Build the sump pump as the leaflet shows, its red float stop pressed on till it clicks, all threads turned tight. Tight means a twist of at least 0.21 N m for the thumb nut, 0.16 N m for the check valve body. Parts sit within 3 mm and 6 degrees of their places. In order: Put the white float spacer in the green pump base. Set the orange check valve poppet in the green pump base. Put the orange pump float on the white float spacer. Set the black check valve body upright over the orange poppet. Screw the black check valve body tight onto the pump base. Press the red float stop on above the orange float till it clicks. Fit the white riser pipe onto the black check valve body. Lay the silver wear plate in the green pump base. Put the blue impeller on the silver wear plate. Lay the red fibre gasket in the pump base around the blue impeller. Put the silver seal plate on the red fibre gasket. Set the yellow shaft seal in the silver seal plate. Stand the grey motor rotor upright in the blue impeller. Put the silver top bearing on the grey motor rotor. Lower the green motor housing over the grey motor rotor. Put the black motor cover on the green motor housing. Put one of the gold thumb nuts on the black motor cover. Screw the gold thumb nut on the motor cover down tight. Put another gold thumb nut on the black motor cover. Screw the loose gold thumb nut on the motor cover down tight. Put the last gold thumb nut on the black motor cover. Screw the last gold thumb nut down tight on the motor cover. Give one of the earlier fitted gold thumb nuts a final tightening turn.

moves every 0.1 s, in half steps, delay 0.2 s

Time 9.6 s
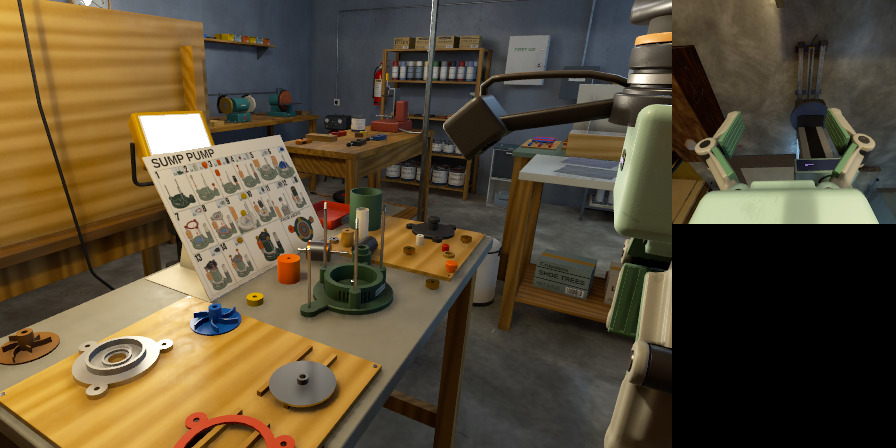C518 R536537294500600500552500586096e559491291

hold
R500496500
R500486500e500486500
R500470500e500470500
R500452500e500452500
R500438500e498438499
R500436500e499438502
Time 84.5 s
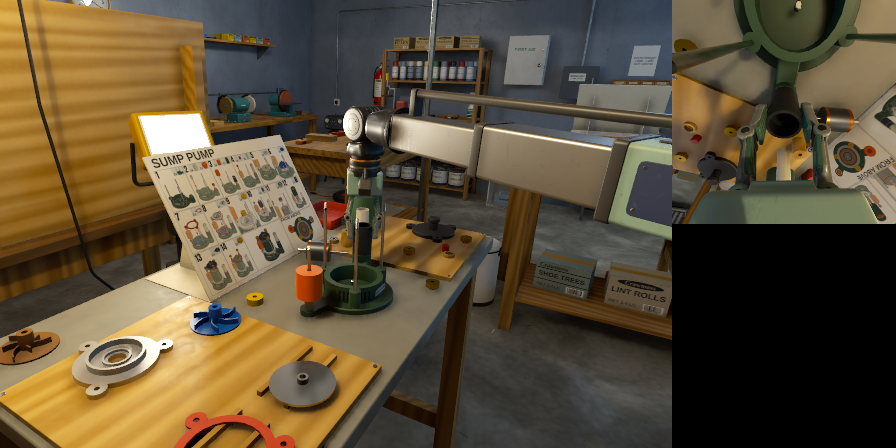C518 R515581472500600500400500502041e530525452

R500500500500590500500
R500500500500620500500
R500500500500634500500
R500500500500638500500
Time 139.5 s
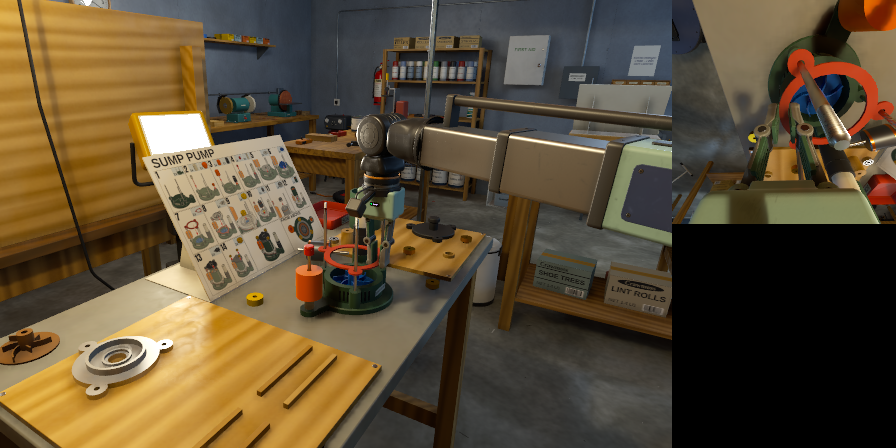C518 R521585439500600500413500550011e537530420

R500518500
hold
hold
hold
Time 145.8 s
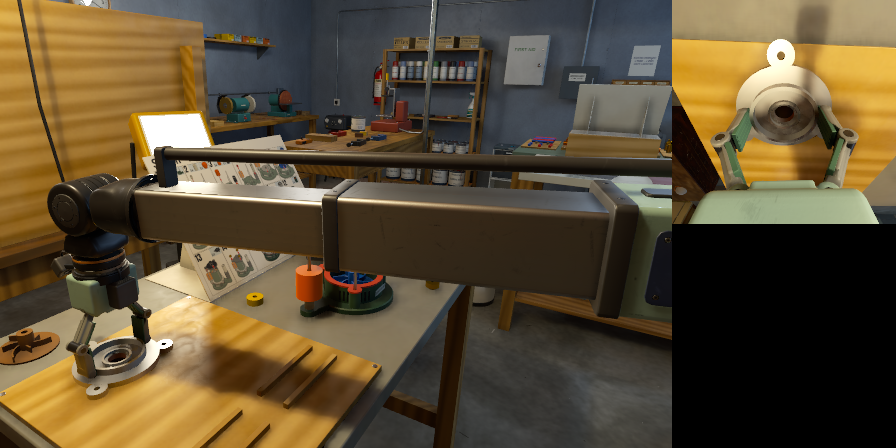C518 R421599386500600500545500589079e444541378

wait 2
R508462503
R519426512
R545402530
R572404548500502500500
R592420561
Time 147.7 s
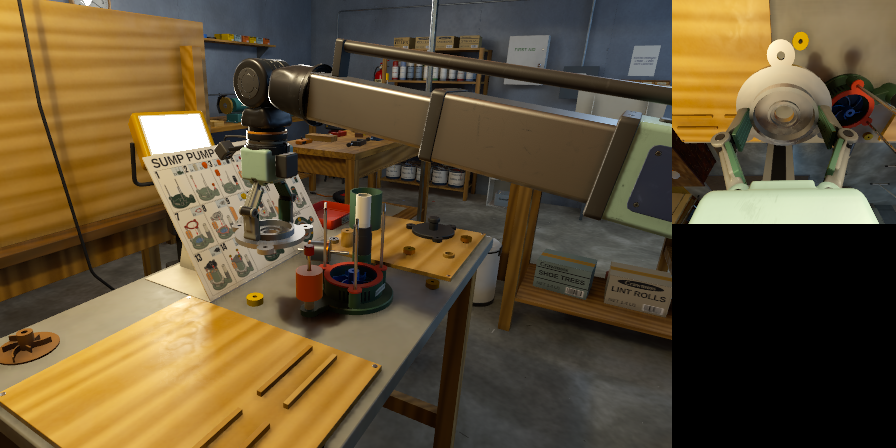C518 R478559424500600500548500587079e498506410

R611448572
R612454574500502500500
R609466571501504498500
R589496558
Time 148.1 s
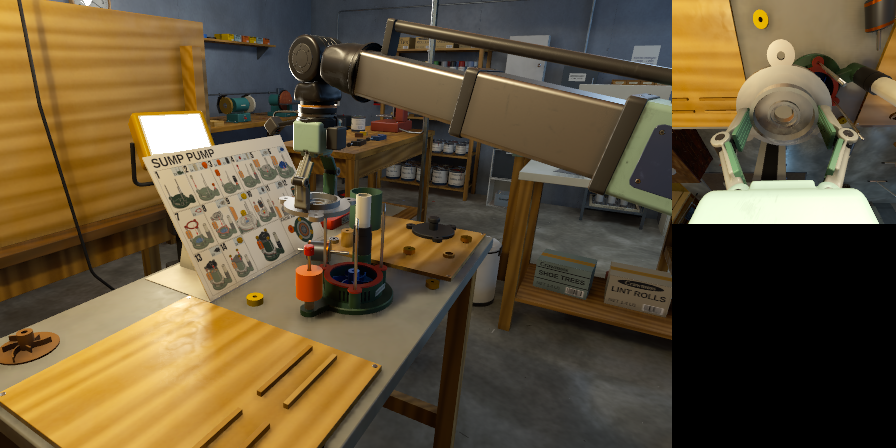C518 R494552435499600500549501587079e511501418

R562522540
R534528521
R514518511500500500500
R505504504
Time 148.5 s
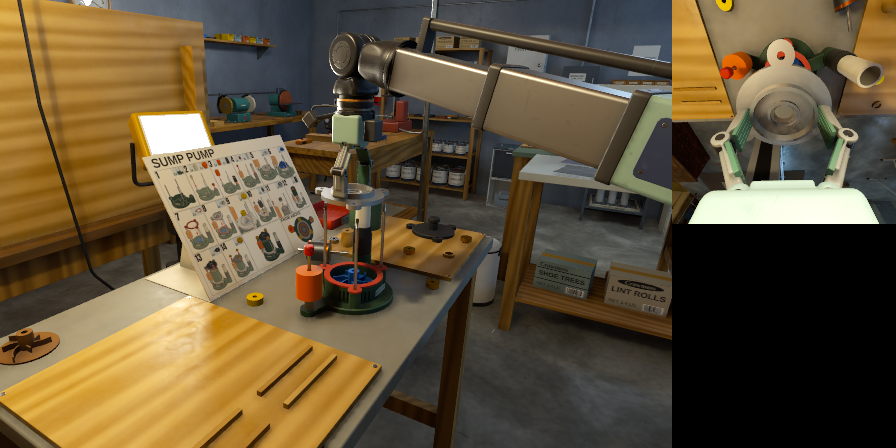C518 R509552445500600500551500586079e525499426

hold
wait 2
R498502499
R498508499
R498512499
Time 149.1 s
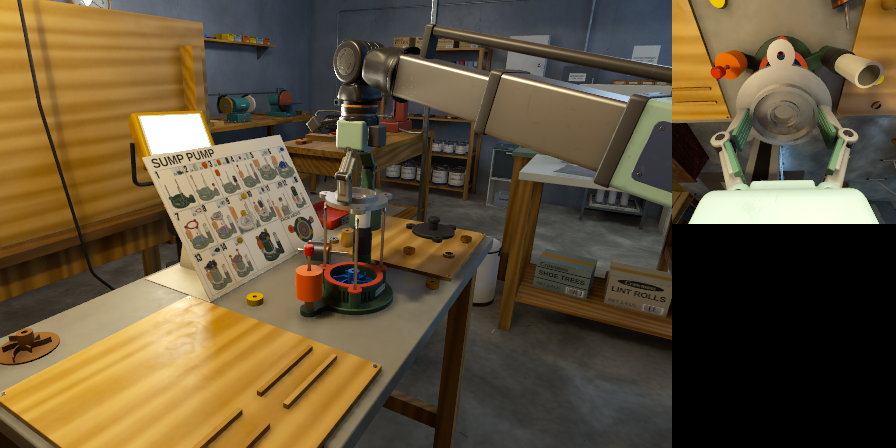C518 R510553445500600500551500586079e527501427

R498514499
R500512500
R500512500
R500510500
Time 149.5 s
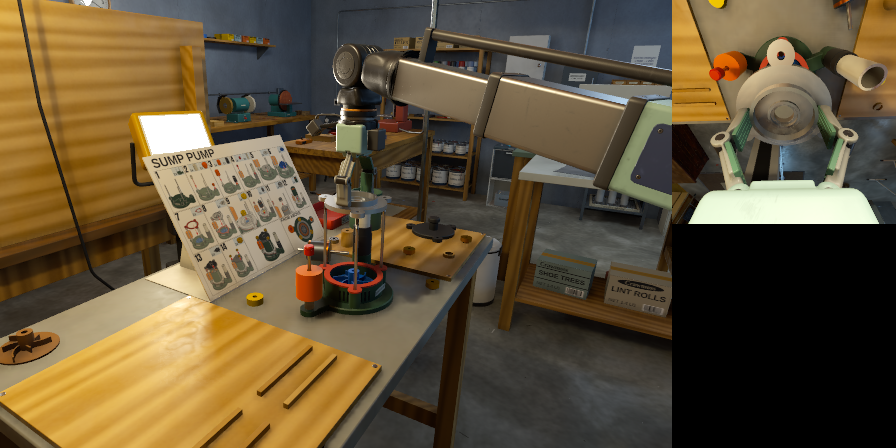C518 R510555445500600500551500586079e526503427

R500508500
hold
hold
hold
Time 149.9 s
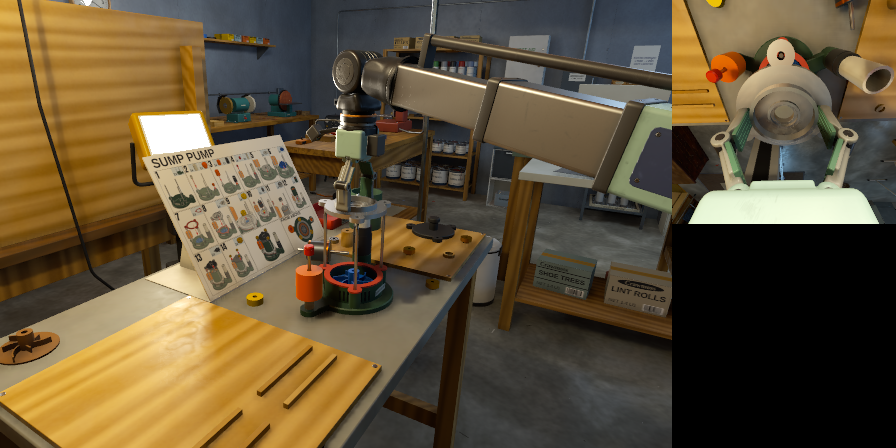C518 R510557445500600500551500586079e526505427

R500520500
R500546500
R500564500
R501570498
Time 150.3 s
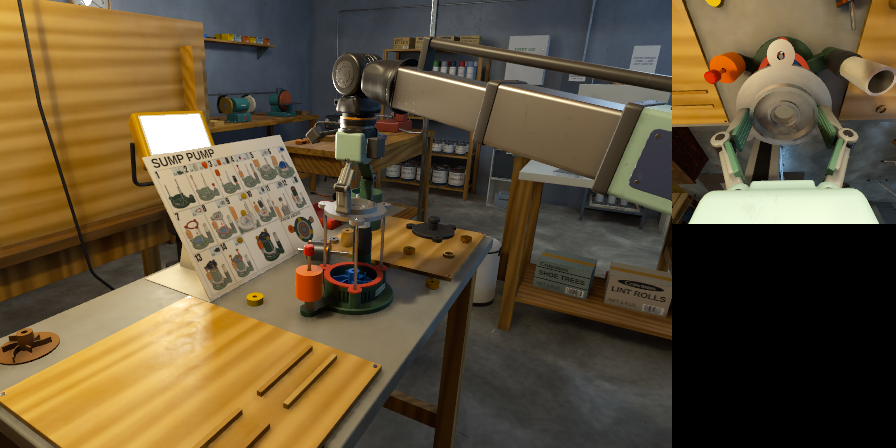C518 R510559445500600500551500586079e526505427

R501570498
R501572498
R500570500
R500570500
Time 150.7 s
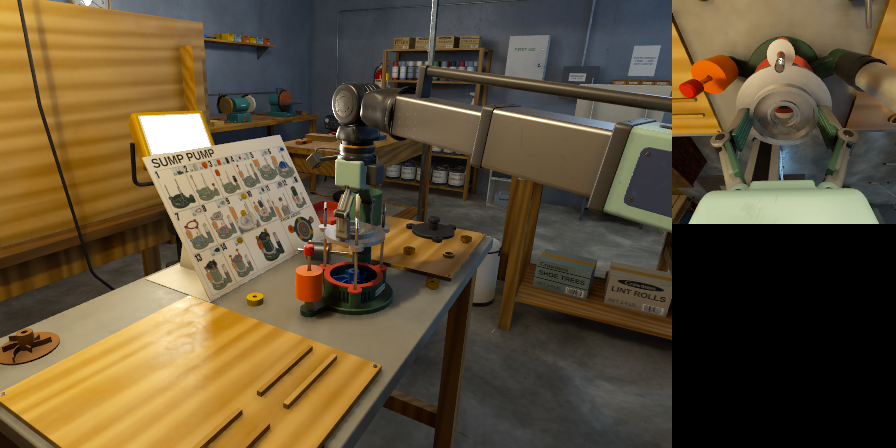C518 R510571445500600500551500586079e527516427

R500568500
R500564500
R500548500
R501530498
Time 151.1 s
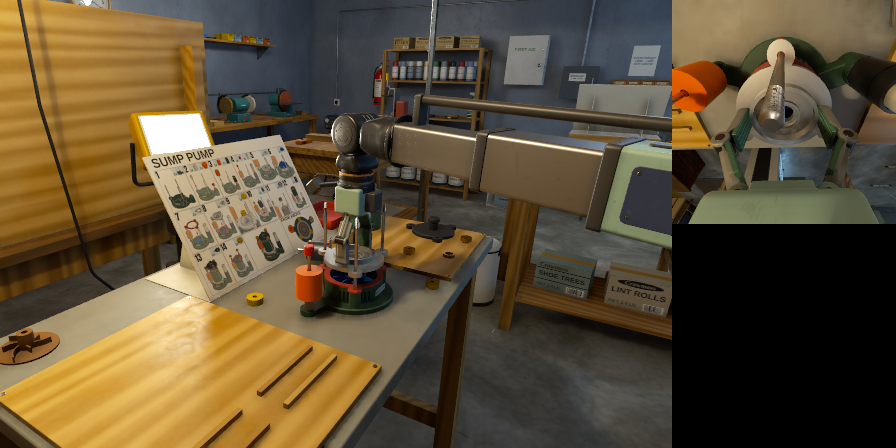C518 R510584445500600500551500586079e527526427

R500514500
hold
hold
hold
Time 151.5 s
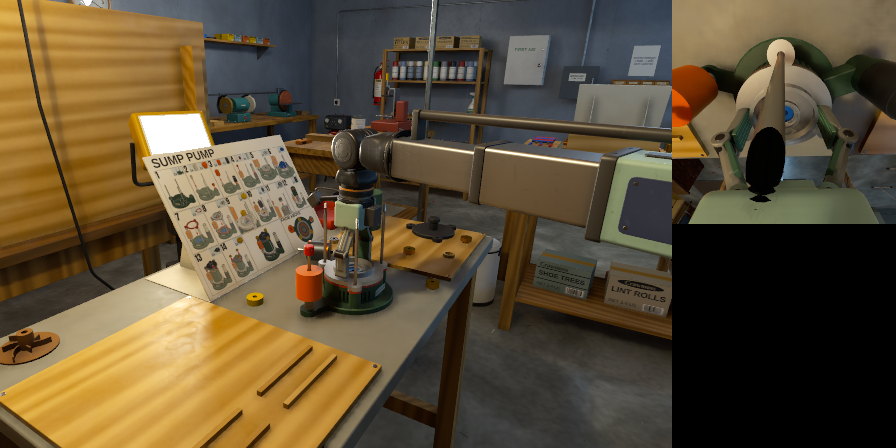C518 R510589445500600500551500586079e527532427

R501500498500500500510
hold
hold
R500500500
hold
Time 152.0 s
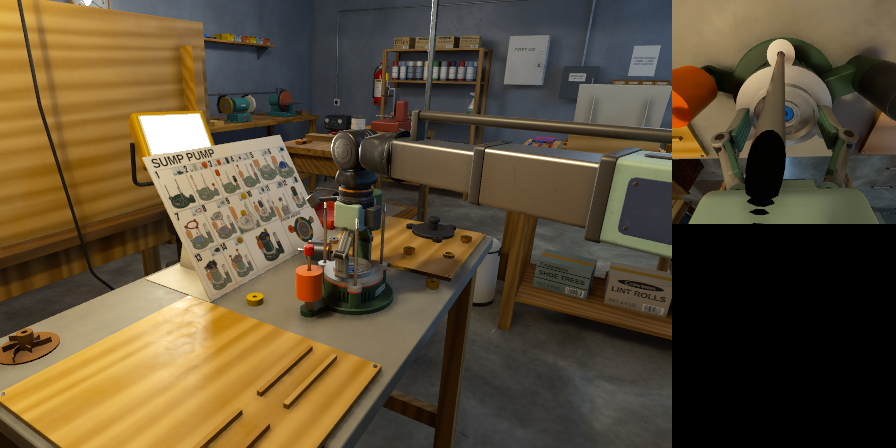C518 R510589445500600500551500586084e527532427

hold
R500464500
R497428500
R491394498500502500500
R482380497
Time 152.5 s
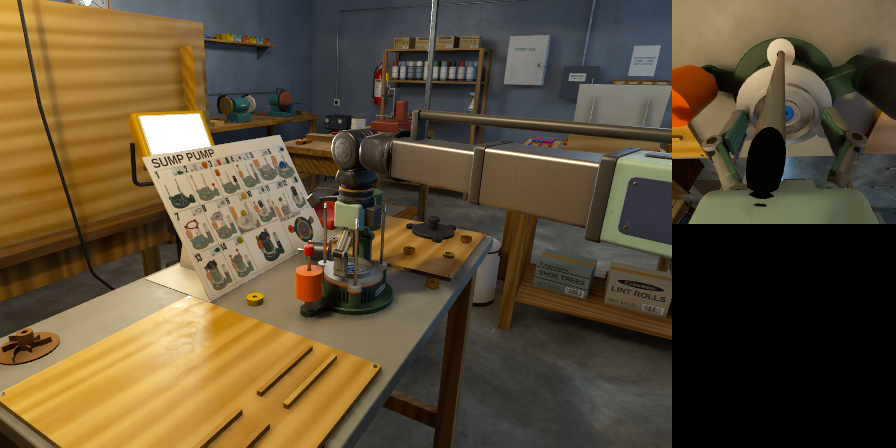C518 R510588445500600500551500586089e527531427

R466378494500506500500
R450382492500508500460
R430396489500512500460
R411412485498516499460
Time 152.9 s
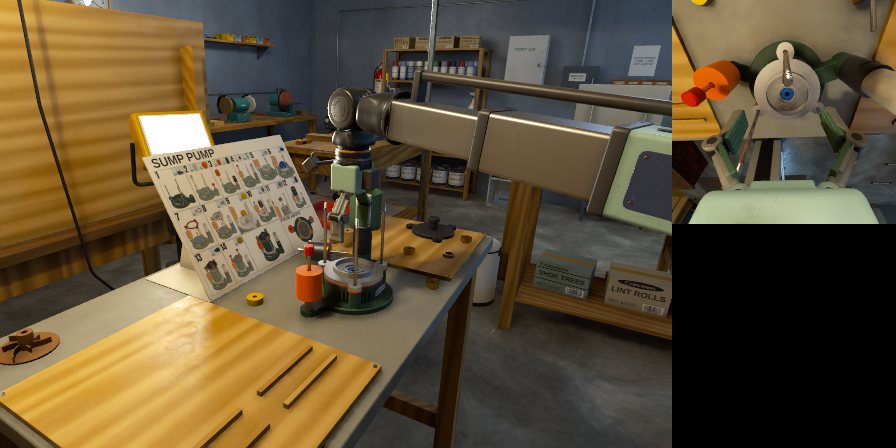C518 R507569445500600500552500586089e524515427

R391436482498518499500
R379462480500520500469
R376496478500520500500
R380526479500520500500
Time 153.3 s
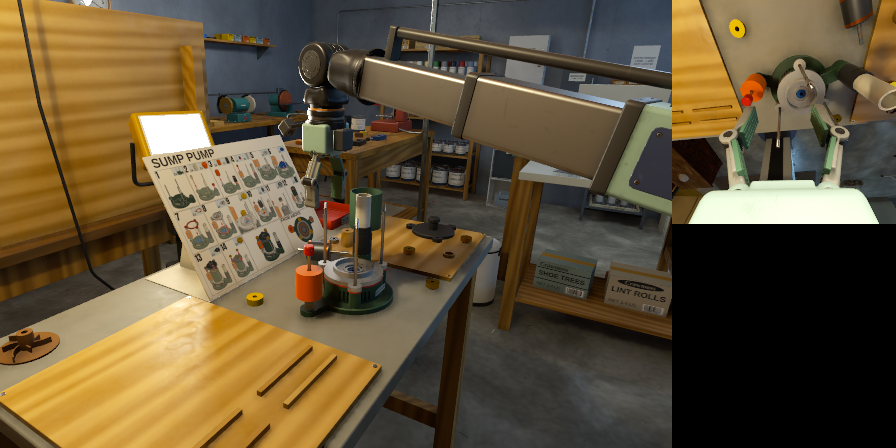C518 R491552442500600500560500580047e506500425

R395560482500518500500
R414588487500514500500
R436608488500510500500
R456620492500508500500
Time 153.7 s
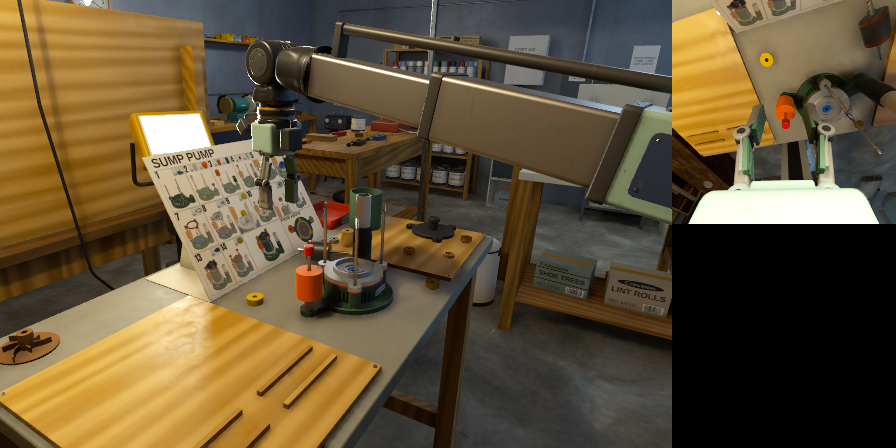C518 R473556439501600500568500573048e492503424

R472624494
R482622497
R491602498
R496578499
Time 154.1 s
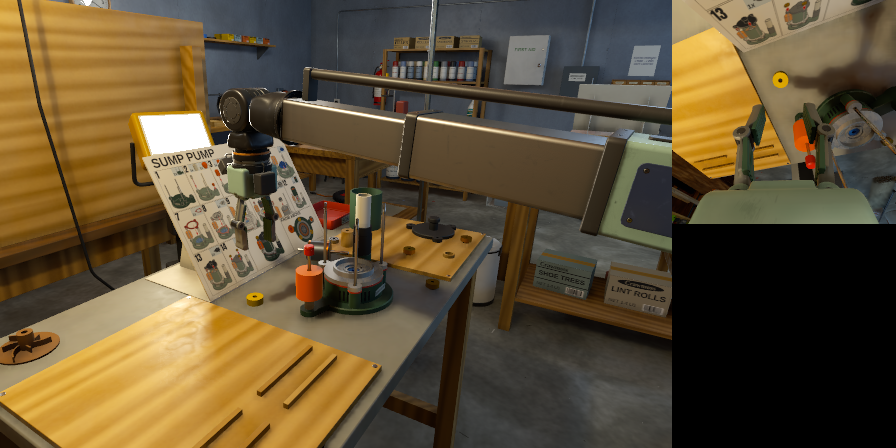C518 R463578437501600500572499570048e482525422

R498546499
R500522500
hold
hold
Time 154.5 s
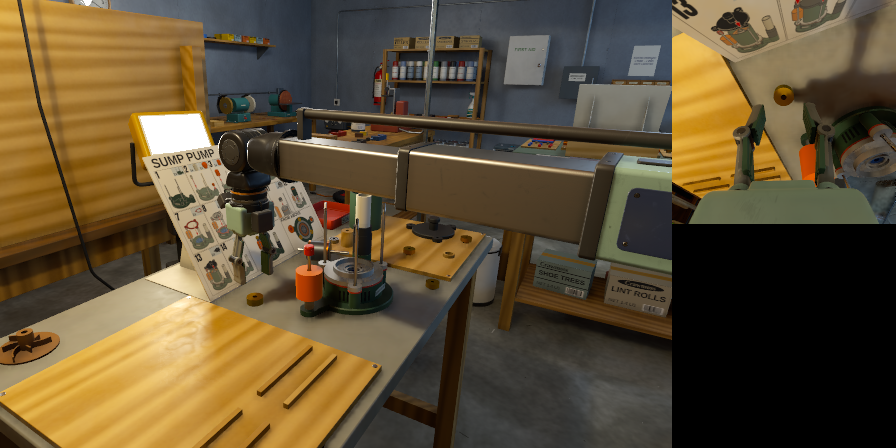C518 R462590437501600500572499570048e482533422

hold
R500522500500502503500
R500542500
R500556500
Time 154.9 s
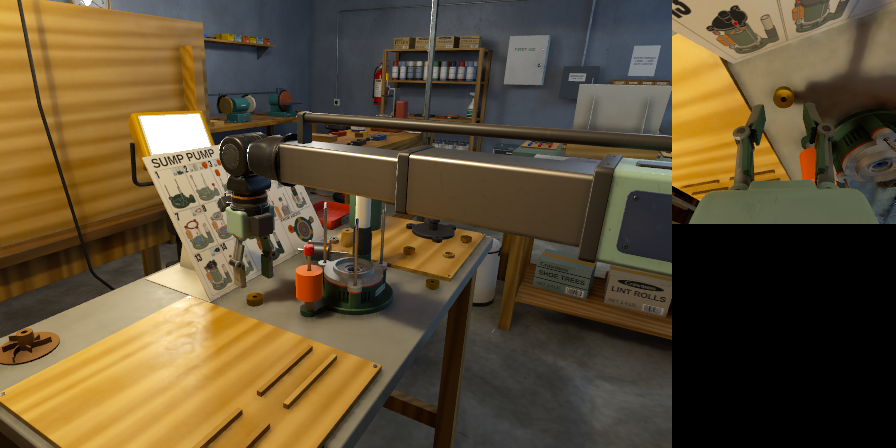C518 R462591437501600500572500570048e482534422

R500550500500500500500
R500534500
R500516500
hold
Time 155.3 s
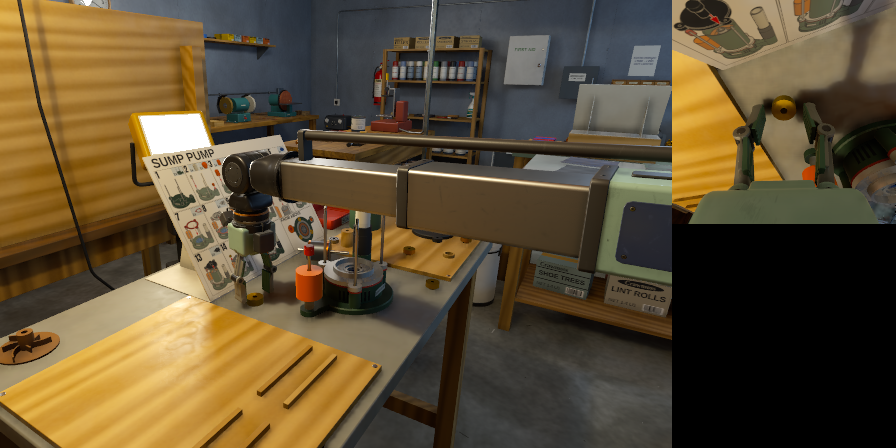C518 R462600437500600500572500569048e483541422

hold
R500500500500500500468
hold
hold
hold
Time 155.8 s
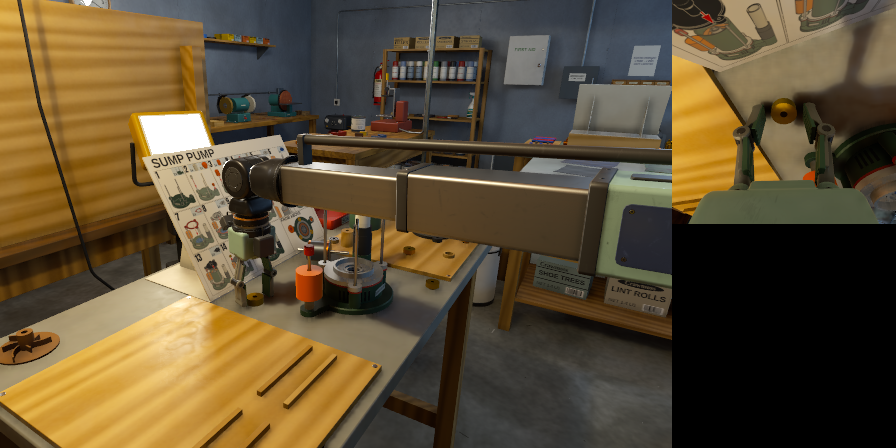C518 R462601437500600500572500569046e483542422

hold
hold
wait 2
R500466500
R500430500
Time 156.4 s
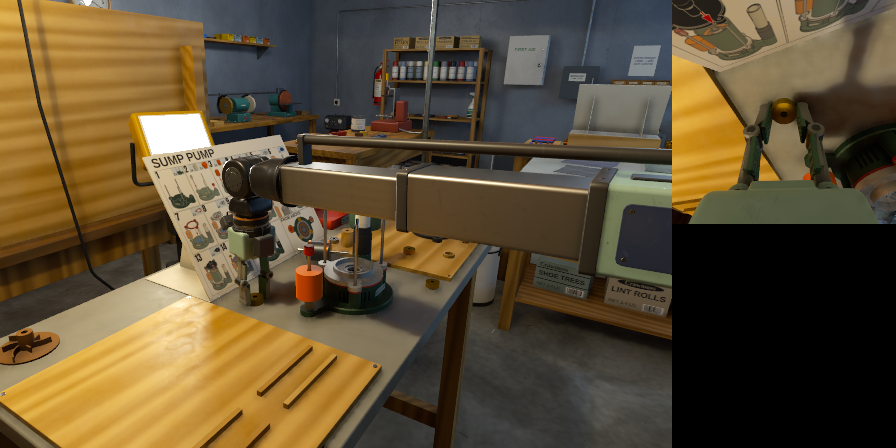C518 R462601437500600500572500569031e483542422

R504394501
R510378500
R518372503
R526372505
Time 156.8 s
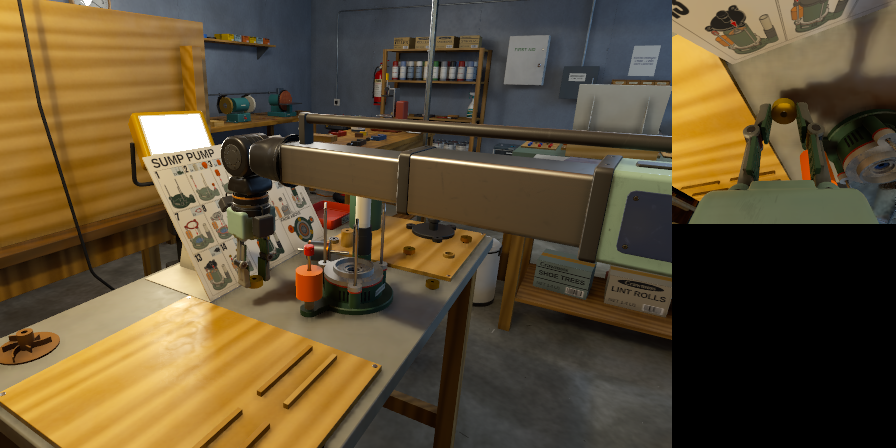C518 R463589437500600500572500569031e483534422

R541376506
R554382509
R574396512
R592412515500498500500
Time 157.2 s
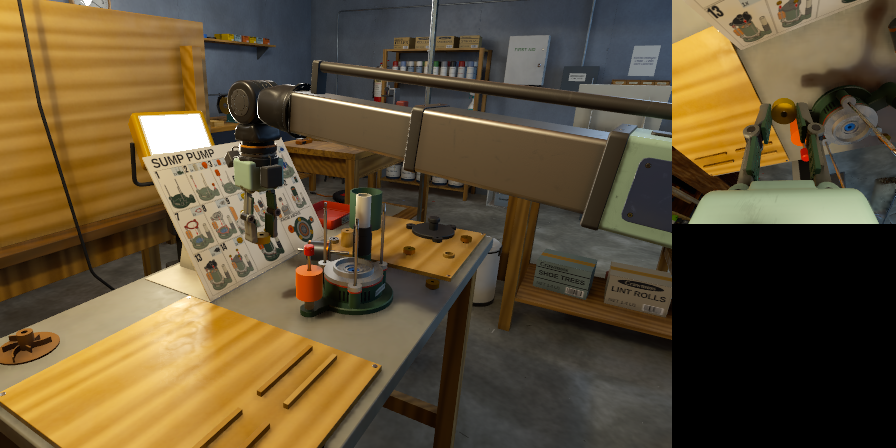C518 R468567438500600500572500569031e487515423

R609438518
R619464519
R623496521
R620526521
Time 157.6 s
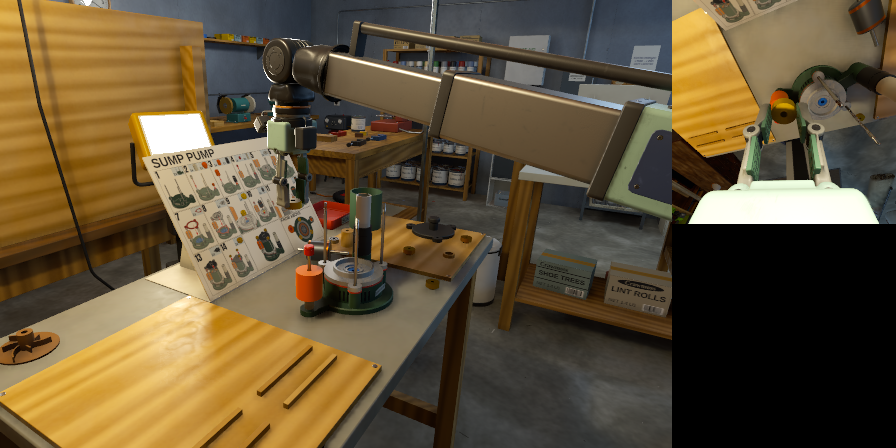C518 R486552441499600500572500570031e505500425

R603562516
R585590515
R558608509501498498500
R538614506
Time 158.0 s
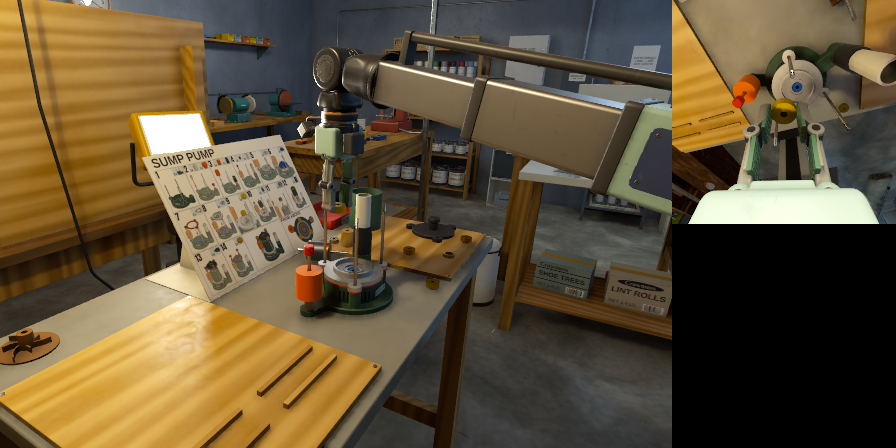C518 R505560444499600500572501570031e522507426

R520602503
R510580500500500500500
R503548500
hold
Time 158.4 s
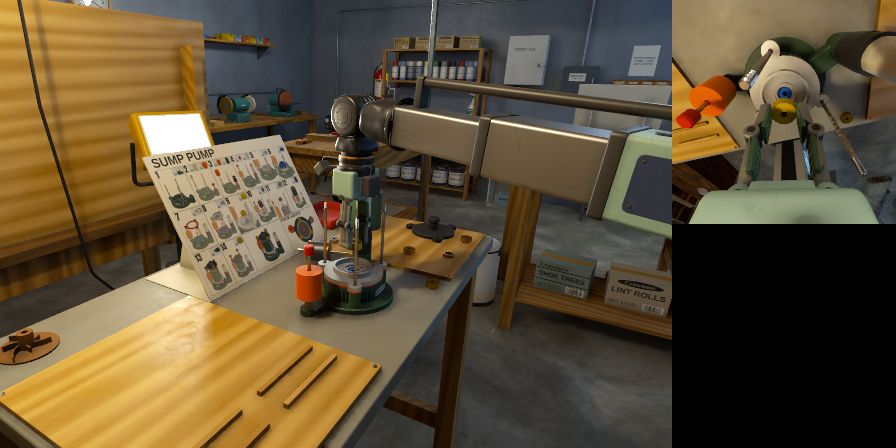C518 R510576445500600500571500570031e526520427

R500506500
hold
hold
R500502500
R500508500
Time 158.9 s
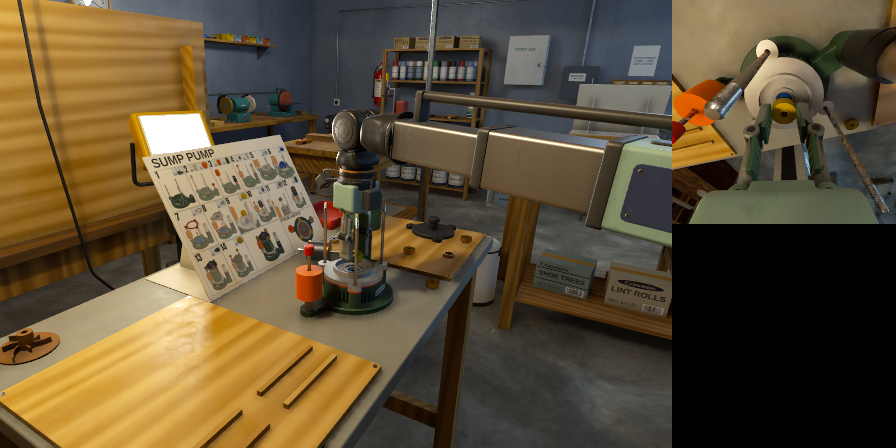C518 R510581445500600500571500570031e527525426

R500512500
R500514500
R500514500
R500514500
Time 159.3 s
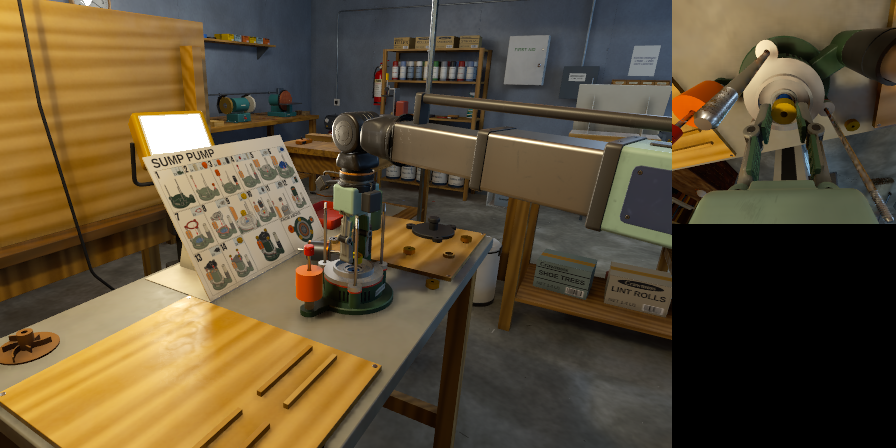C518 R510582445500600500571500570031e527526426

R500514500
R500514500
R500514500
R500514500
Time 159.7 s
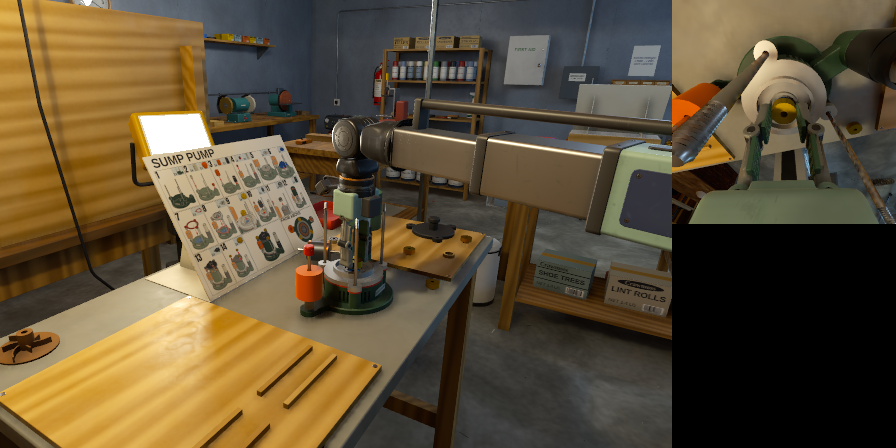C518 R510585445500600500571500570031e527528427

R500510500
R500500500
hold
hold
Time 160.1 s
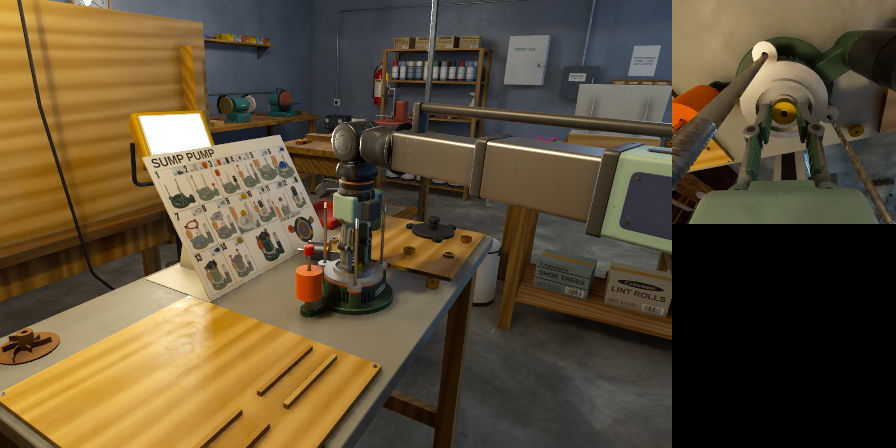C518 R510586445500600500571500570031e527529427

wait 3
R499500502
R496502502
hold
R498502499
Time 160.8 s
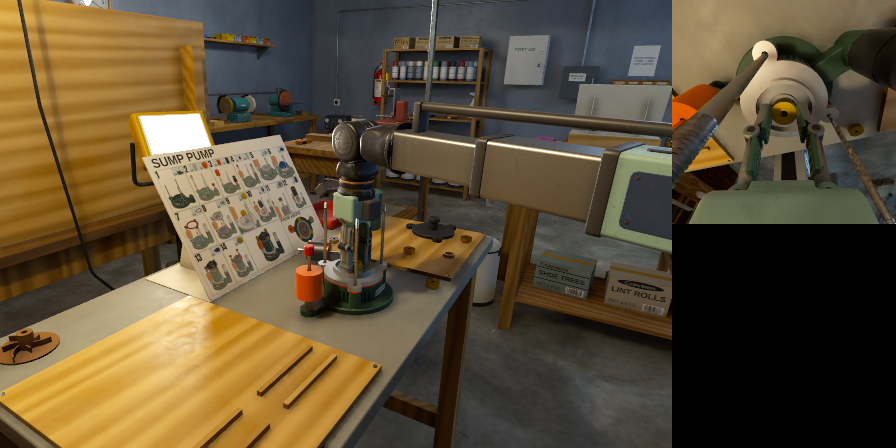C518 R510586445500600500571500570031e527529427

hold
hold
R501500498
hold
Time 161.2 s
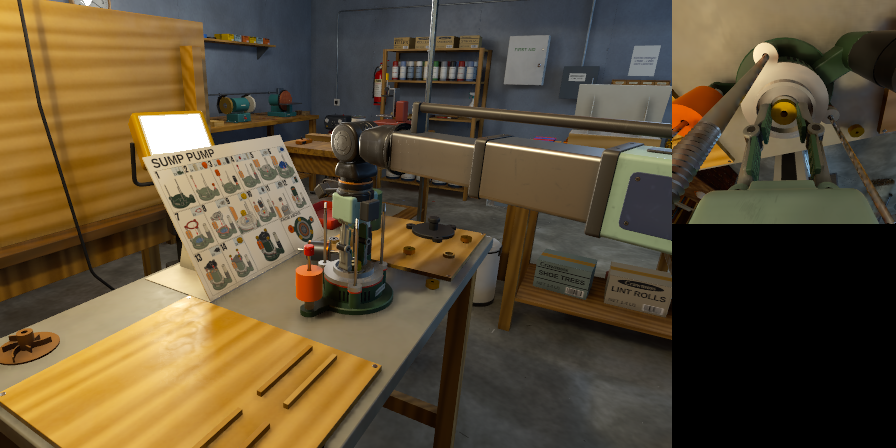C518 R509586445500600500571500570031e526529427

R503500500
hold
R502500501
R500500503
hold
R498500503
R497500500
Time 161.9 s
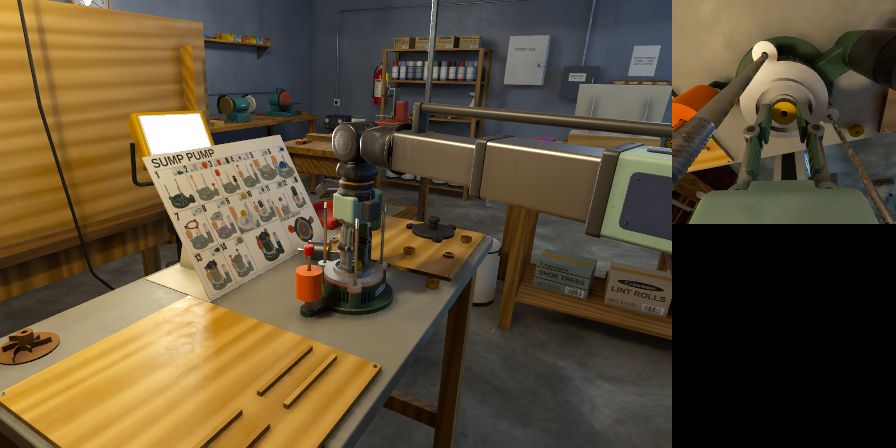C518 R510586445500600500571500570031e527529427

hold
hold
R501500498
hold
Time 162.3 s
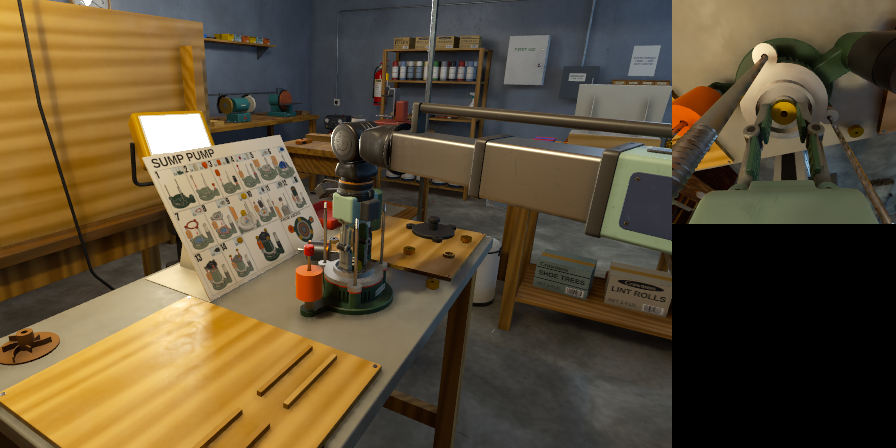C518 R510586445500600500571500570031e526529427

hold
R500502500
R500504500
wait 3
R499502502
hold
hold
R500502500500500500510
R500502500500500500507
hold
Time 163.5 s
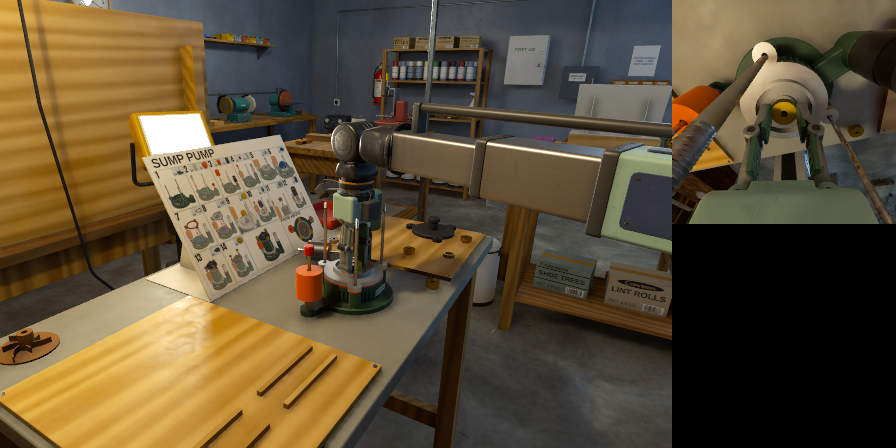C518 R510586445500600500571500570031e527530427

hold
hold
hold
hold
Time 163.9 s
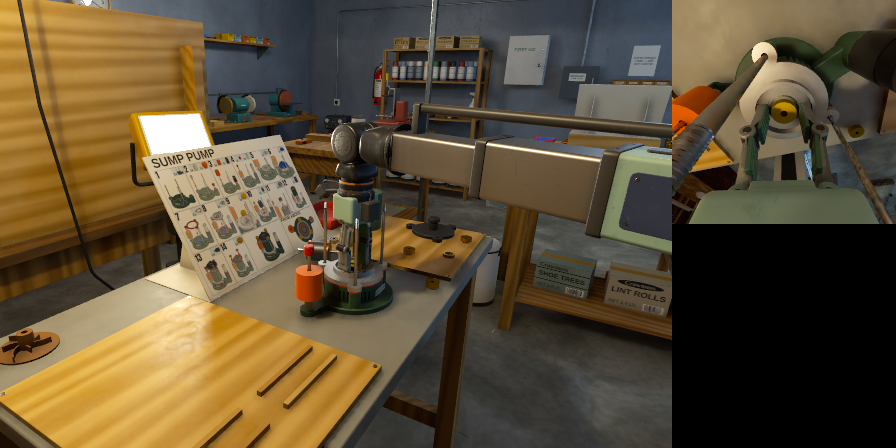C518 R510586445500600500571500570038e527530427

hold
R499462502
R499424502
R497390508500498500500
R495376514498494499500
R487374530498488496500
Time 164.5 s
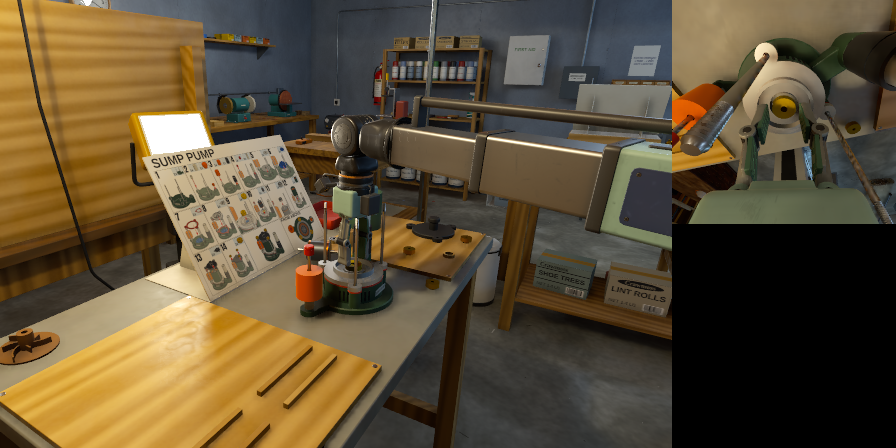C518 R509579446500600500571500570038e526521427

R480378545498480496530
R472394566498472493500
R463412585495464491500
R457438598494458488500
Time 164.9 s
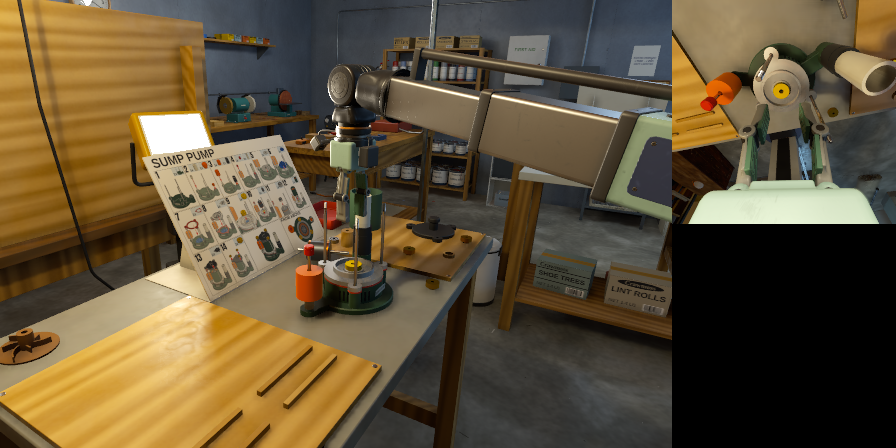C518 R507557451501600500565500576038e522503434

R454464606494456488500
R456496607494456488500
R455522604496456489500
R460558595496460489500
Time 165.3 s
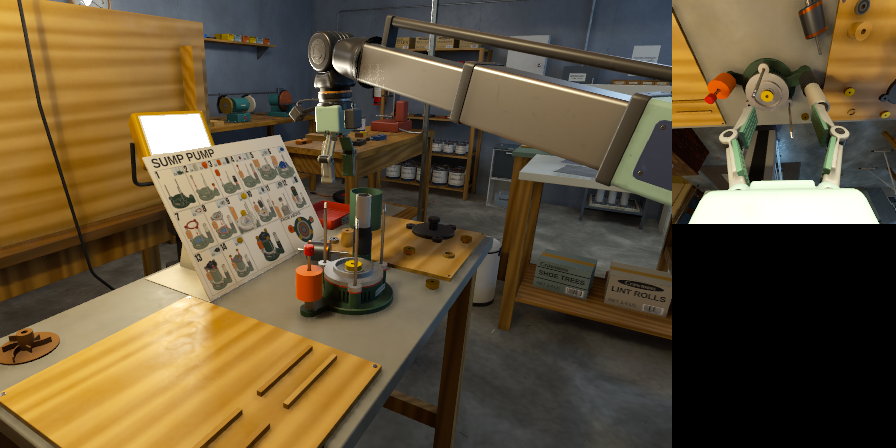C518 R500547467508600497545499589068e510496453

R464586583496466492500
R471608564498474493500
R479622547498480496500
R485628529500486497500
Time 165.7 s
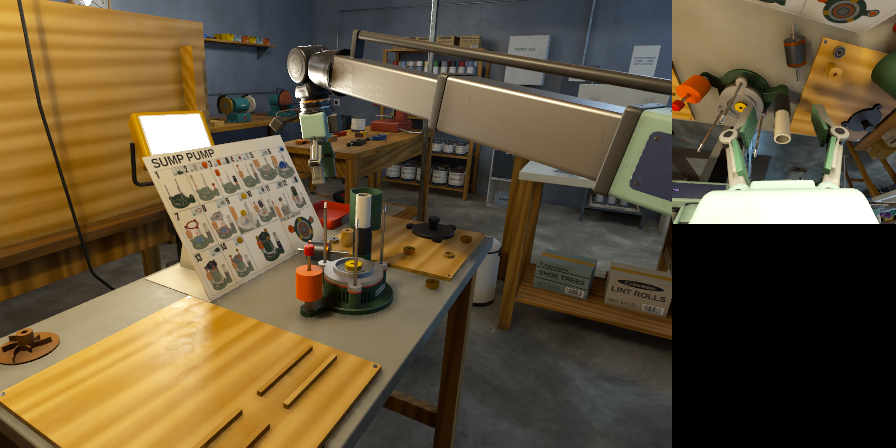C518 R493557483515599497524500597068e500507467

R491626518
R495608509500496500500
R499584504500498500500
R499548502
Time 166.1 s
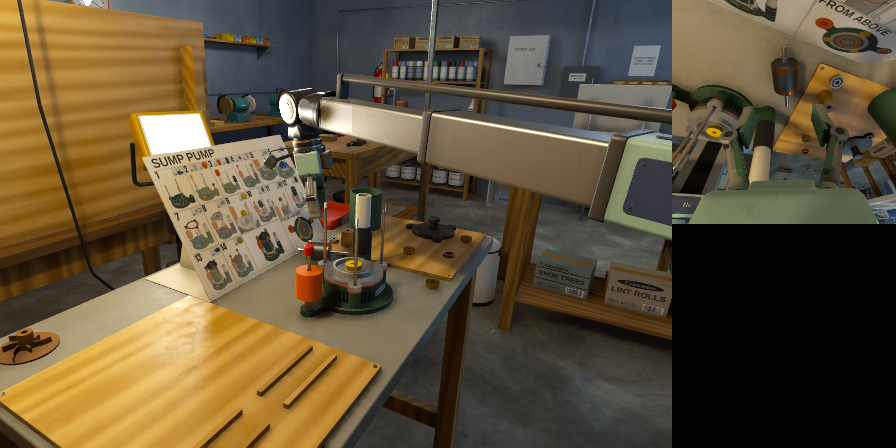C518 R491576488517599497516500599068e498521471

R500522500
hold
hold
hold
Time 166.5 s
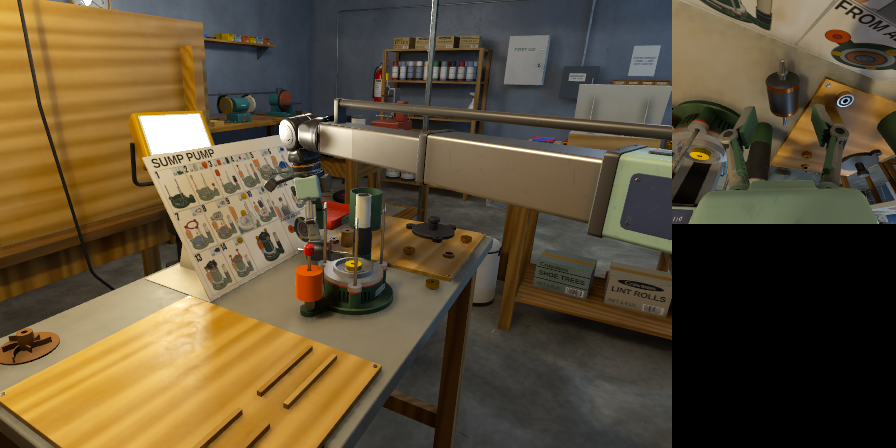C518 R491587489517599497515500599068e497531471

R500520500
R500540500
R500554500
R500554500
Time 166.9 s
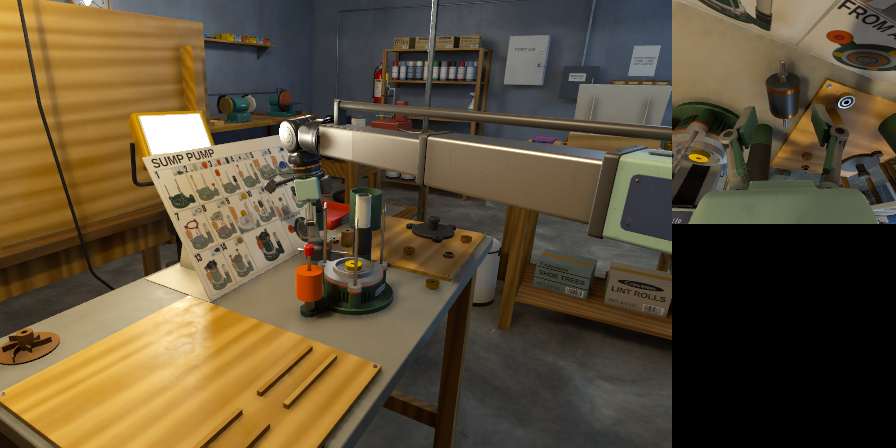C518 R491590489517599497515500599068e497534471

R500546500
R500540500
R500526500
R500512500
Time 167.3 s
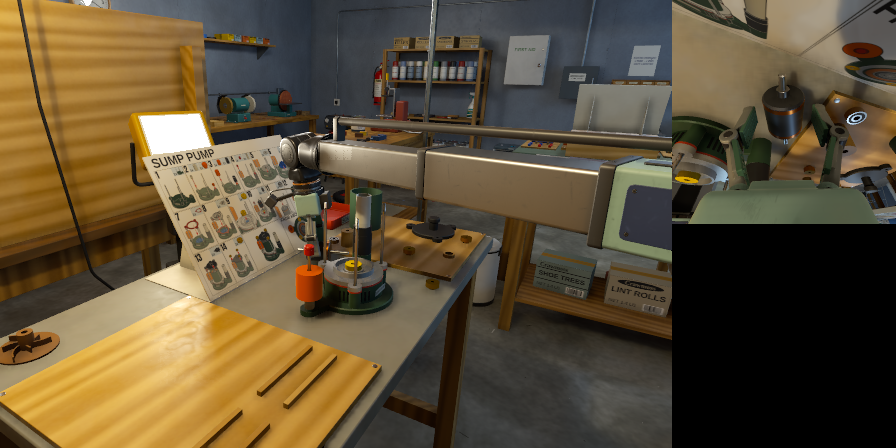C518 R491598489517599497515500599068e497540471

hold
R500502500500500500464
hold
R500500500
hold
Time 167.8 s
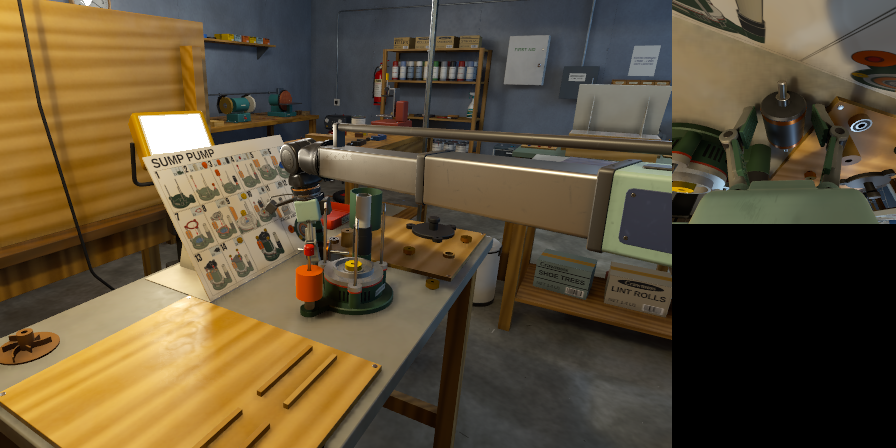C518 R491600489517599497515500599068e497543471

hold
hold
hold
hold
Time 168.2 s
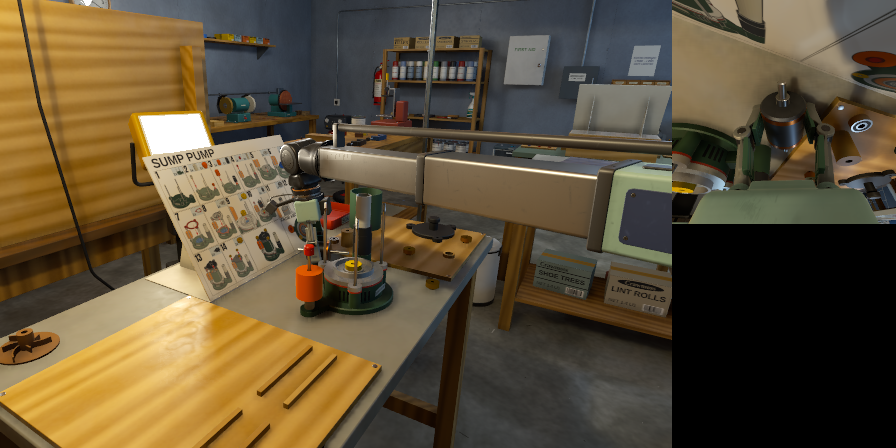C518 R491600489517599497515500599047e497543471

R500462500
R501422498
R502380497500500503500
R503358492502500507500
R504354488504502511500
R506354482506504515500
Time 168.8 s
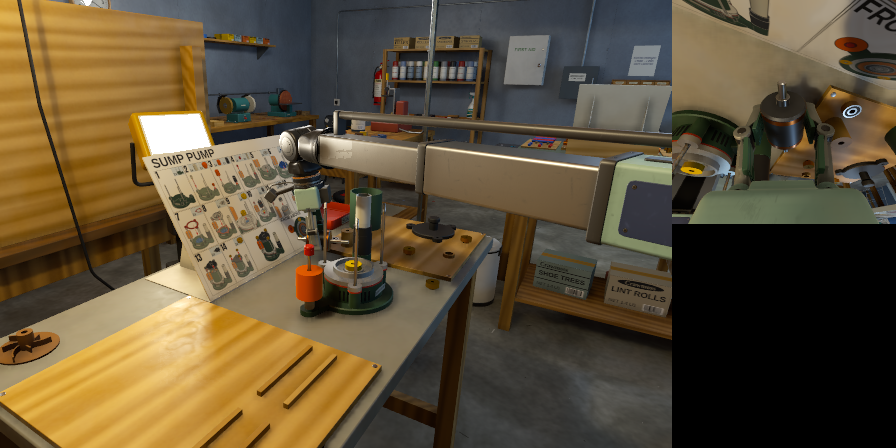C518 R491590489516599497515500599047e498534471

R511356473509506525500
R516362467511506531500
R518376461514508538500
R520394457516508542500
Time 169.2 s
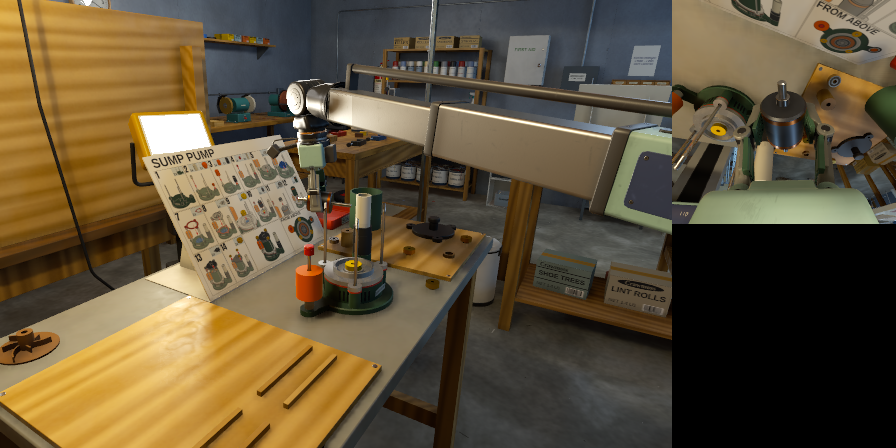C518 R491566486508600501517498598047e503512466

R520416455514508544500
R520434455516508545500
R518450453516508545500
R520460455516510545500
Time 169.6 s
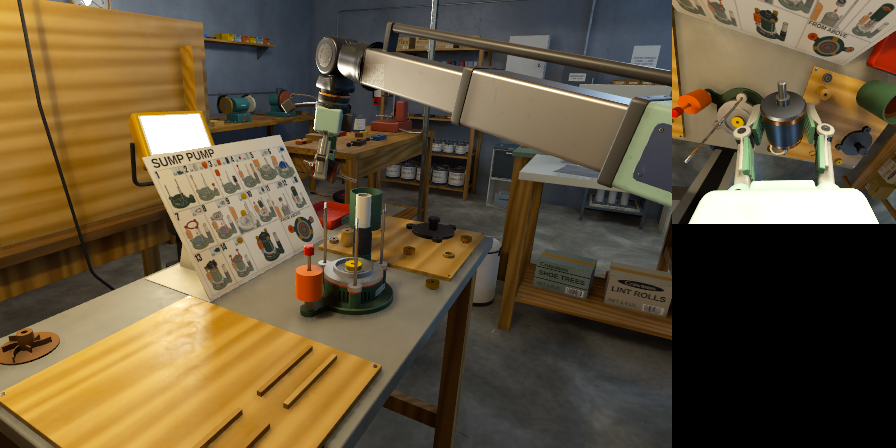C518 R495546478481598510523494597047e523495451

R521470453516510545500
R521476453516510545500
R521482453516508545500
R521486453516508545500
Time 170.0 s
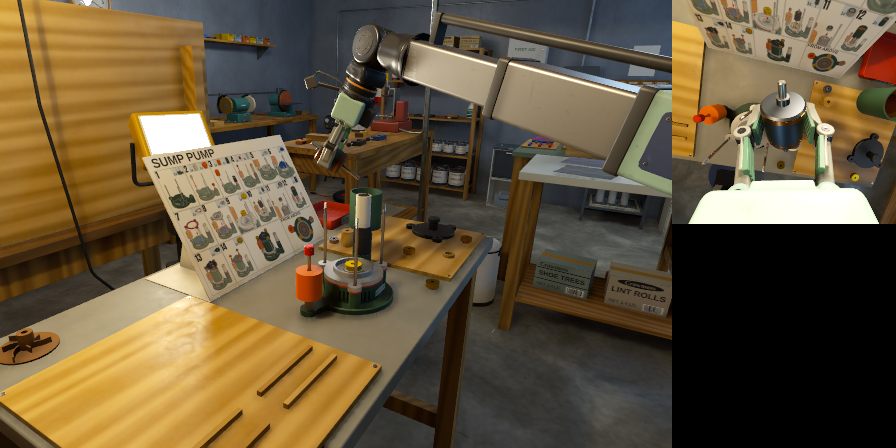C518 R498540471457588521531492595047e539497437

R523492454516508545500
R523496454516510545500
R521502453516508545500
R522506451516508545500
